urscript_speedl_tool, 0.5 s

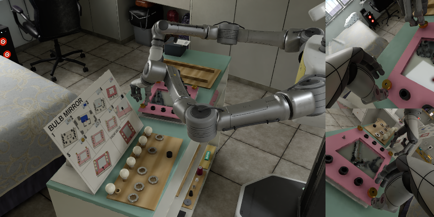R -31 835 1445, -1 100 0, -24 0 -97, 34, tips 14 26 134, 26 76 135, 7 76 135, -11 43 72. L -98 836 1221, 1 100 -1, 70 -1 -72, 33, tips 15 -26 134, 26 -76 135, 7 -75 135, -11 -44 71. Base. Camera 1740, 0 59 81, 100 1 0

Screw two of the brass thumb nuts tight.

speedl(in_tool([0.000, 0.000, 0.000, 0.00, 0.00, 0.00]), a=5) # right
rq_move(172) # right
set_thumb([0.000, 0.000, 0.000]) # right
set_index([0.000, 0.000, 0.000]) # right
set_middle([0.000, 0.000, 0.000]) # right
set_ring([0.000, 0.000, 0.000]) # right
speedl(in_tool([0.001, -0.002, -0.001, 0.00, 0.02, -1.97]), a=5) # left
rq_move(172) # left
set_thumb([0.000, 0.000, 0.000]) # left
set_index([0.000, 0.002, 0.000]) # left
set_middle([0.000, 0.000, 0.000]) # left
set_ring([0.000, 0.000, 0.000]) # left
set_base([0.000, 0.000, 0.000])
